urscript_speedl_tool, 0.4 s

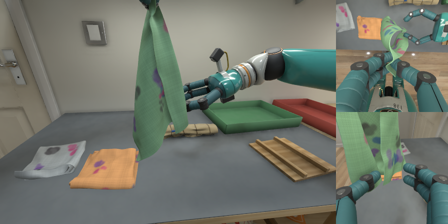R 28 118 319, -92 37 -11, -12 0 99, 38, tips 0 -28 146, 12 27 147, -12 27 147. L -28 -78 265, 1 100 0, 100 -1 8, 0, tips 0 5 146, 12 -3 147, -12 -6 148. Base. Head -4 24. Camera 296, 0 41 91, 100 0 0

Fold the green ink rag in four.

speedl(in_tool([0.000, 0.000, 0.000, 0.00, 0.00, 0.00]), a=5) # right
rq_move(179) # right
set_thumb([0.000, 0.000, 0.000]) # right
set_index([0.000, 0.000, 0.000]) # right
set_middle([0.000, 0.000, 0.000]) # right
speedl(in_tool([0.000, 0.000, 0.000, 0.00, 0.00, 0.00]), a=5) # left
rq_move(255) # left
set_thumb([0.000, 0.000, 0.000]) # left
set_index([0.000, 0.000, 0.000]) # left
set_middle([0.000, 0.000, 0.000]) # left
set_base([0.000, 0.000, 0.000])
set_head([0.00, 0.00])
